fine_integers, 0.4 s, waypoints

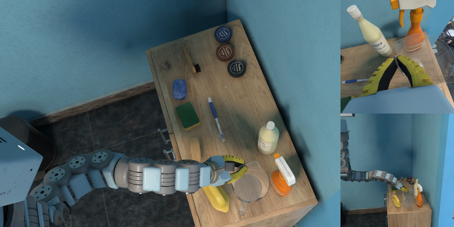R 653 85 144, 76 6 -64, 8 -100 0, 1. Base. Camera 548 -215 1375, -5 41 -91, 95 -25 -17
65279,8470,14450,-28165,-1165,-13096,68,0,0,0

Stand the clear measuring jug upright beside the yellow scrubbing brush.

65131,8506,12805,-28191,-1171,-13054,4061,0,0,0
